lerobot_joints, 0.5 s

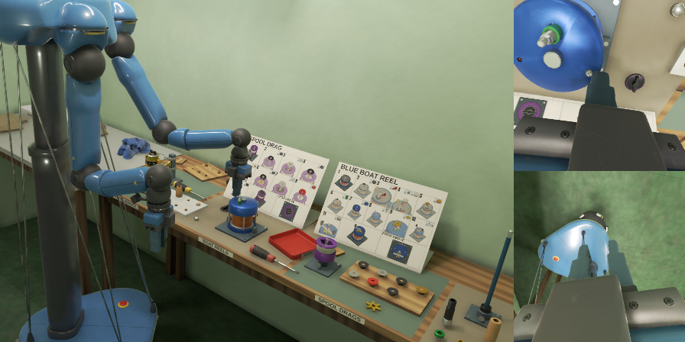R joints 34 -9 121 0 -112 -14, 317 -378 130, 0 0 -100, -35 -94 0, 24. L joints -21 26 76 0 -103 -109, 557 33 133, -1 0 -100, -76 65 1, 0. Torso joints 749. Base. Camera 491 -1579 862, 8 93 -36, 100 -5 8
{"right_j1.pos": 34.3, "right_j2.pos": -9.1, "right_j3.pos": 120.9, "right_j4.pos": 0.0, "right_j5.pos": -112.0, "right_j6.pos": -13.6, "right_grip.pos": 25, "left_j1.pos": -20.9, "left_j2.pos": 26.4, "left_j3.pos": 75.9, "left_j4.pos": 0.1, "left_j5.pos": -102.8, "left_j6.pos": -109.4, "left_grip.pos": 0, "t1.pos": 748.9, "forward.pos": 0.0, "left.pos": 0.0, "turn_left.pos": 0.0}

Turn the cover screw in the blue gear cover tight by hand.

{"right_j1.pos": 34.2, "right_j2.pos": -9.0, "right_j3.pos": 120.8, "right_j4.pos": -0.1, "right_j5.pos": -112.0, "right_j6.pos": -13.5, "right_grip.pos": 25, "left_j1.pos": -23.3, "left_j2.pos": 25.2, "left_j3.pos": 78.0, "left_j4.pos": 0.0, "left_j5.pos": -103.3, "left_j6.pos": -107.0, "left_grip.pos": 0, "t1.pos": 748.9, "forward.pos": 0.6, "left.pos": 0.0, "turn_left.pos": 0.0}
